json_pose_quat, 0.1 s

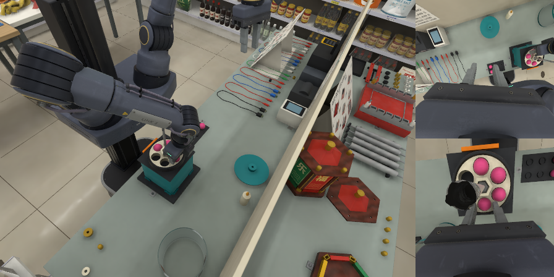R 402 -121 186, -21 0 -98, -1 100 0, 37. L 464 195 483, 19 -7 -98, -34 -94 0, 37. Base. Camera 690 -444 865, -28 53 -80, 84 54 7
{"right": {"position": [0.402, -0.121, 0.186], "rotation": [0.105, 0.004, -0.994, -0.001], "gripper": 0.037}, "left": {"position": [0.464, 0.195, 0.483], "rotation": [0.018, 0.980, -0.173, 0.101], "gripper": 0.037}, "base": [0.000, 0.000, 0.000]}

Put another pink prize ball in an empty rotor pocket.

{"right": {"position": [0.408, -0.119, 0.213], "rotation": [0.105, -0.001, -0.994, -0.002], "gripper": 0.044}, "left": {"position": [0.464, 0.196, 0.483]}}
